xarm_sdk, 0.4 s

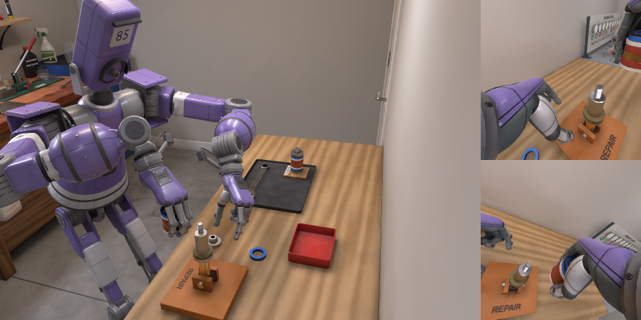R 555 -162 252, 1 -3 -100, 99 -16 1, 41, tips 15 18 124, 21 73 125, 4 75 126, -12 68 122. L 580 -20 164, -7 -45 -89, -99 17 -1, 41, tips 15 -8 125, 15 -86 126, 7 -44 74, -10 -40 66. Base. Camera 1135 -622 775, -57 69 -45, 78 62 -4
right.set_servo_cartesian([555.4, -162.1, 252.3, 179.3, 1.9, 80.9])
right.set_gripper_position(364)
right.move_thumb(15.0, 18.1, 124.2)
right.move_index(20.9, 73.4, 125.5)
right.move_middle(4.1, 75.0, 125.5)
right.move_ring(-12.4, 68.0, 122.0)
left.set_servo_cartesian([580.2, -20.0, 163.9, -179.5, -26.8, -100.1])
left.set_gripper_position(365)
left.move_thumb(15.4, -8.4, 124.6)
left.move_index(14.9, -85.6, 125.7)
left.move_middle(6.5, -43.7, 74.4)
left.move_ring(-10.3, -40.0, 66.2)
base.move(0.0, 0.0, 0.0)

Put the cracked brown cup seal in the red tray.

right.set_servo_cartesian([541.9, -245.0, 250.2, 179.4, 1.9, 80.8])
right.set_gripper_position(231)
right.move_thumb(16.1, 37.9, 120.3)
right.move_index(20.3, 61.7, 123.3)
right.move_middle(4.6, 67.0, 123.5)
right.move_ring(-12.4, 68.5, 122.0)
left.set_servo_cartesian([577.1, -35.5, 162.9, -179.3, -27.0, -100.2])
left.move_thumb(15.4, -8.5, 124.6)
left.move_index(15.0, -85.8, 125.7)
left.move_middle(6.5, -43.8, 73.7)
left.move_ring(-10.3, -40.0, 65.5)
base.move(0.1, 0.0, 0.0)
